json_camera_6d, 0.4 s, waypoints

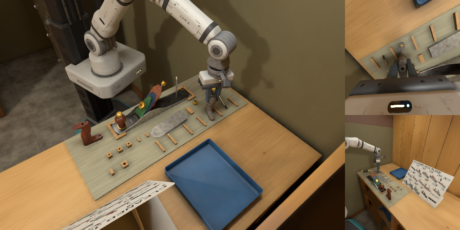R 149 -63 857, -1 66 75, -97 18 -17, 23. Camera 1510, 1 -66 -75
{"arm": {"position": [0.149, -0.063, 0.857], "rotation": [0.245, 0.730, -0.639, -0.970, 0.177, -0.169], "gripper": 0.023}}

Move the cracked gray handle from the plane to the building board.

{"arm": {"position": [0.148, -0.063, 0.858], "rotation": [0.242, 0.730, -0.639, -0.970, 0.176, -0.166], "gripper": 0.040}}
